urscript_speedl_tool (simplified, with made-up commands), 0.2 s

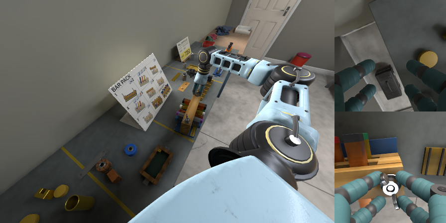R 190 447 536, 0 100 0, 48 0 88, 14, tips 18 -16 131, 19 14 131, -19 17 132, -19 -14 131. L -617 400 -89, 0 100 0, 81 0 59, 38, tips 19 27 131, 19 -26 131, -19 -27 131, -19 27 132. Base. Head -35 50. Camera 581, 0 76 65, 100 0 0

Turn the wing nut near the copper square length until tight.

right: speedl(in_tool([0.000, 0.000, 0.000, 0.00, 0.00, 0.00]), a=5)
right: rq_move(255)
right: set_thumb([-0.001, 0.005, 0.000])
right: set_index([0.000, 0.000, 0.000])
right: set_middle([0.000, -0.007, 0.000])
right: set_ring([0.000, 0.000, 0.000])
left: speedl(in_tool([0.000, 0.000, 0.000, 0.00, 0.00, 0.00]), a=5)
left: rq_move(168)
left: set_thumb([0.000, 0.000, 0.000])
left: set_index([0.000, 0.000, 0.000])
left: set_middle([0.000, 0.000, 0.000])
left: set_ring([0.000, 0.000, 0.000])
set_base([0.000, 0.000, 0.00])
set_head([0.00, 0.00])
